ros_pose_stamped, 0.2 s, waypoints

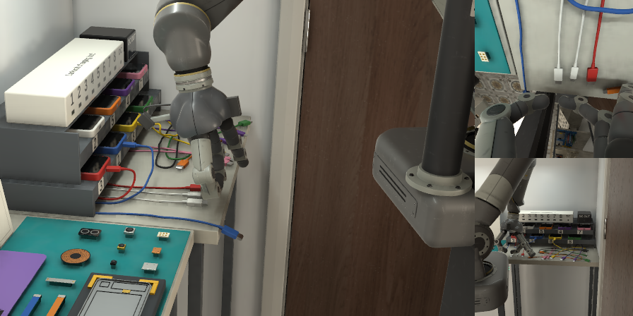R 157 435 880, -18 -20 -96, 95 -30 -12, 14, tips 0 -20 158, 30 123 159, 0 18 160, -30 125 157. Base. Camera -944 607 1415, 90 -17 -39, -17 -99 4
pose: {position: {x: 0.1572, y: 0.4349, z: 0.8805}, orientation: {x: 0.795, y: 0.592, z: -0.133, w: 0.026}}
gripper: {position: 0.0142}
thumb: {thumb_x: 0.0000, thumb_y: -0.0199, thumb_z: 0.1578}
index: {index_x: 0.0303, index_y: 0.1228, index_z: 0.1586}
middle: {middle_x: 0.0000, middle_y: 0.0176, middle_z: 0.1599}
ring: {ring_x: -0.0303, ring_y: 0.1248, ring_z: 0.1570}
base: {forward: 0.0000, left: 0.0000, turn_left: 0.000}

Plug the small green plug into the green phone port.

pose: {position: {x: 0.1706, y: 0.4350, z: 0.8963}, orientation: {x: 0.795, y: 0.592, z: -0.134, w: 0.026}}
gripper: {position: 0.0145}
thumb: {thumb_x: 0.0000, thumb_y: -0.0203, thumb_z: 0.1577}
index: {index_x: 0.0303, index_y: 0.1248, index_z: 0.1556}
middle: {middle_x: 0.0000, middle_y: 0.0181, middle_z: 0.1597}
ring: {ring_x: -0.0303, ring_y: 0.1251, ring_z: 0.1567}
